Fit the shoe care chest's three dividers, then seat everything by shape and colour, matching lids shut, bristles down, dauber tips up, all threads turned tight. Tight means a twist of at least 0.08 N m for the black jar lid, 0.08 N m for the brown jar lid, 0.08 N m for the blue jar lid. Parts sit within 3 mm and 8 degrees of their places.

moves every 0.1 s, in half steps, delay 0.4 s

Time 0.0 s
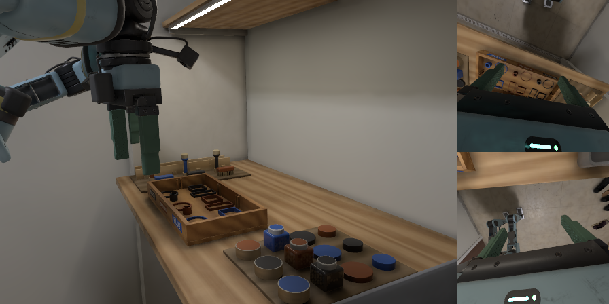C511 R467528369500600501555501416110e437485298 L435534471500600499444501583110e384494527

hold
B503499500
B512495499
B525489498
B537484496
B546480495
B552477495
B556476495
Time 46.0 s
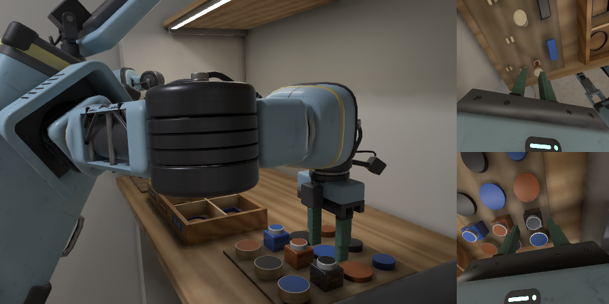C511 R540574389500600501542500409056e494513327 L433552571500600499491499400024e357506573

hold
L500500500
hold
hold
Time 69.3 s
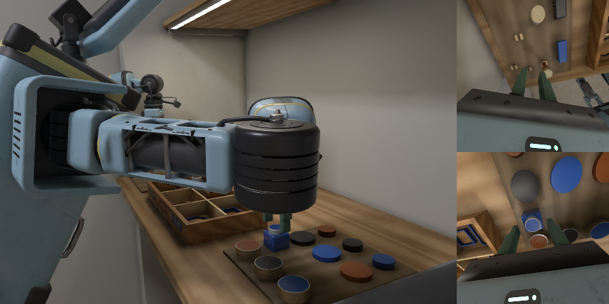C511 R523578425499600500542501409056e513524348 L432554575500600500497500400024e355508573

hold
hold
R500500500500500500474
hold
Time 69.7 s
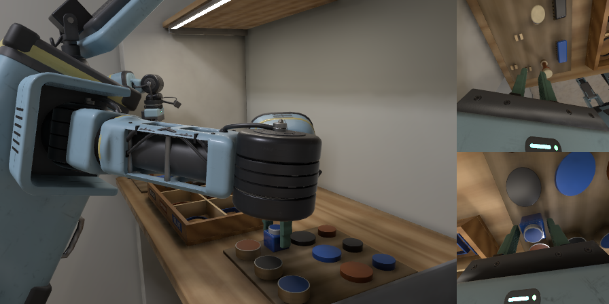C511 R523586425499600500542501409056e513527349 L432554575500600500497500400024e355508573

hold
hold
hold
hold
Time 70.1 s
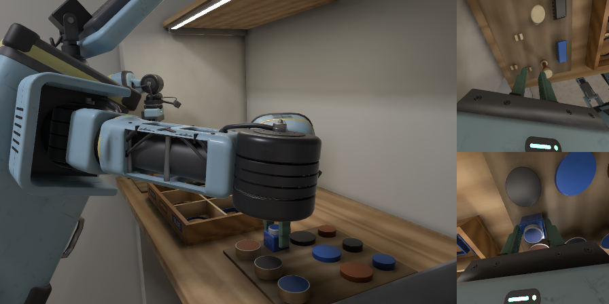C511 R523586425499600500542501409042e513527348 L432554575500600500497500400024e355508573

R497486503
R494468511
R484452530
R474442549
R464444568
R457454581
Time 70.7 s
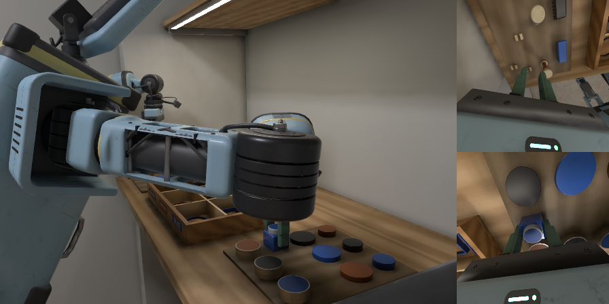C511 R522585425499600500542501409041e513527349 L432554575500600500497500400024e355508573

R453464589e533490596
R452470592e527488603
R452478592e520492606
R451488588e512498607
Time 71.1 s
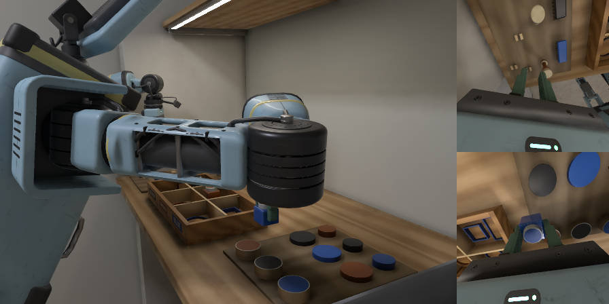C511 R517573435499600500542501409041e518525358 L432554575500600500497500400024e355508573

R458504579e505504590
R465522565e500510571
R479528538
R491524516
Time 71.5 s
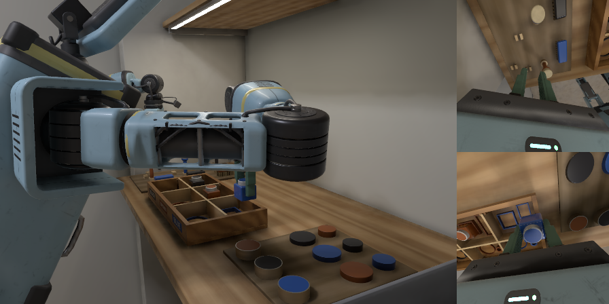C511 R507567455499600500542500409041e524523381 L432554575500600500497500400024e355507573

R498518505
R499508503
hold
R500500500
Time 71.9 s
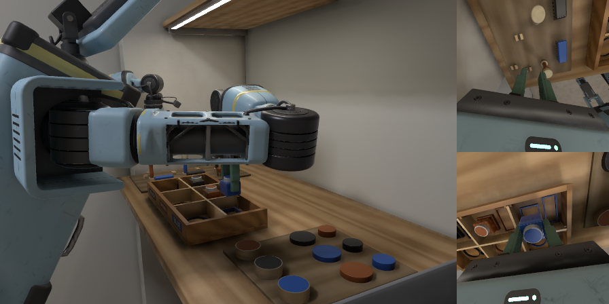C511 R499570469499600500542500409041e524525397 L432554575500600500497500400024e355507573

hold
hold
hold
hold
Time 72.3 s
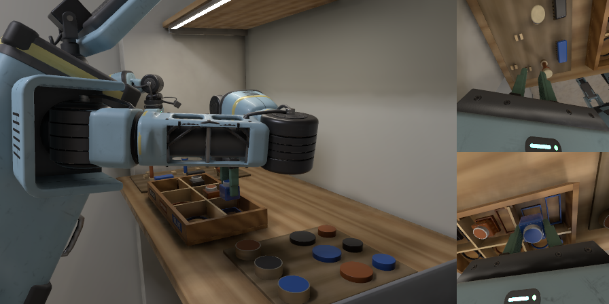C511 R498572470499600500542501409041e524526397 L432554575500600500497500400024e355507573

hold
R500514500
R500530500
R500540500
R500540500
R500530500
R500516500
hold
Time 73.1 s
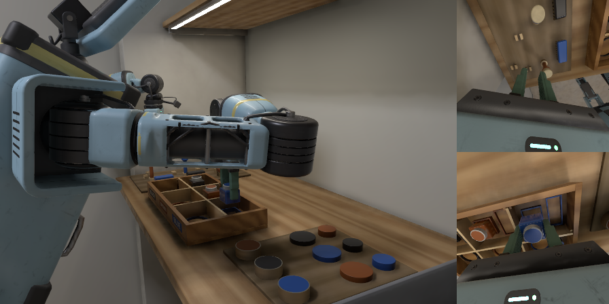C511 R499576470499600500542501409041e524528397 L432554575500600500497500400024e355507573

hold
hold
R500504500
R500510500
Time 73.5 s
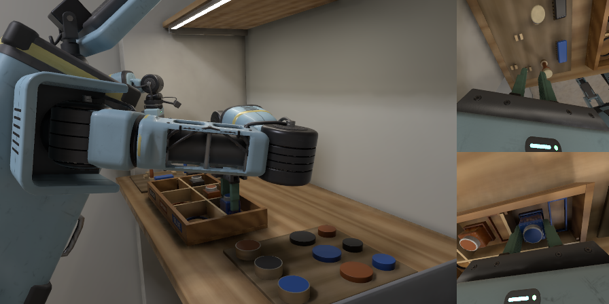C511 R499582470499600500542501409041e524531397 L432554575500600500497500400024e355507573

R500512500
R498508501
hold
R500500500
hold
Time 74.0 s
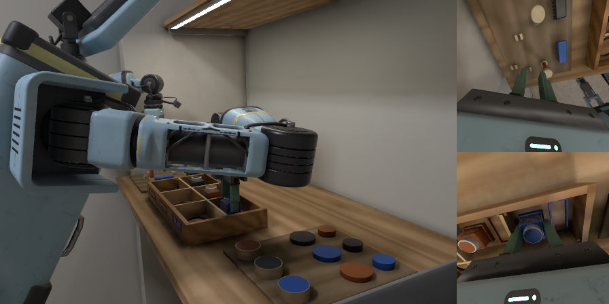C511 R499583470499600500542501409041e523532397 L432554575500600500497500400024e355507573

hold
R500500500500500500510
R500500500500500500508
hold
hold
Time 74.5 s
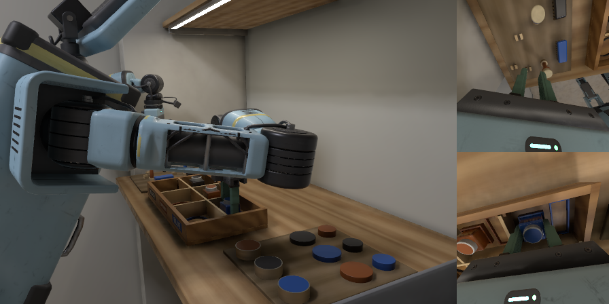C511 R498584470499600500542501409041e523533397 L432554575500600500497500400024e355507573

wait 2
R500484500
R500464500
R499438498
R500420494500496500500e504454500
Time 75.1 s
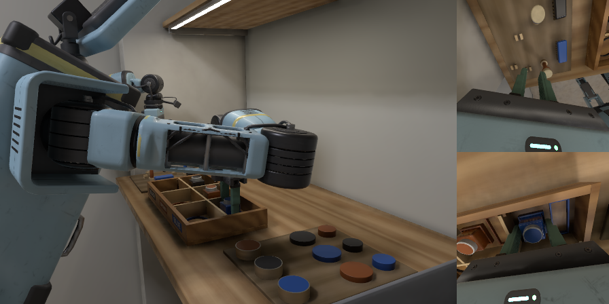C511 R498584470499600500542501409049e523533397 L432554575500600500497500400024e355507573

R503420481500490500500
R508432467500482500500
R513462452498474501500
R515488440498468501500
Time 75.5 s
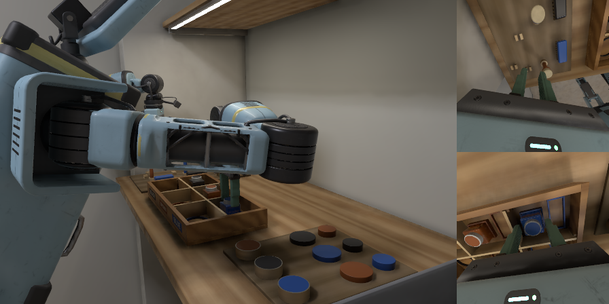C511 R498577470499600500542501409049e524529397 L432554575500600500497500400024e355507573

R516504436500464500500
R515512434500462500500
R515514434500464500500
R516514436500464500500
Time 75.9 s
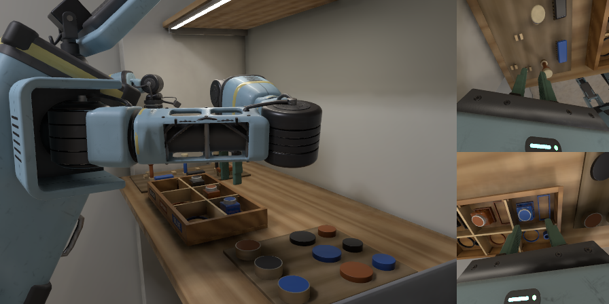C511 R500563463499600500553501415049e525522391 L432554575500600500497500400024e355507573

R516514436498464501500
R517514433497464499500
R517514433500464500500
R515514434500464500500
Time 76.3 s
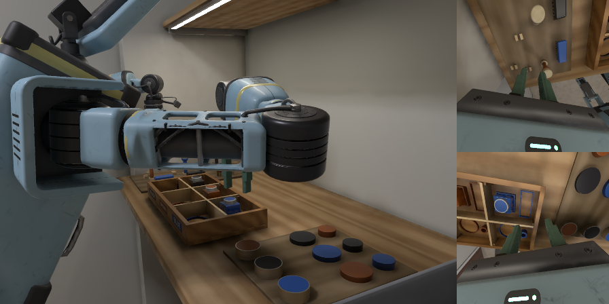C511 R504564449499600501574501433049e523523375 L432554575500600500497500400024e355507573

R515514434500462500500
R516512436500462500500
R516512436500464500500
R517514433498464501500
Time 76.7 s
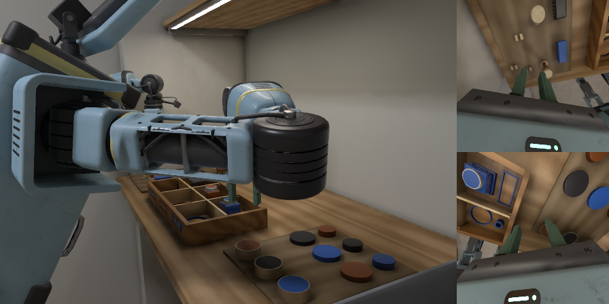C511 R507568434499600500590501456049e518524358 L432554575500600500497500400024e355507573

R515514434498464501500
R516516436500464500500
R515524440500466500500
R513532446500468500500
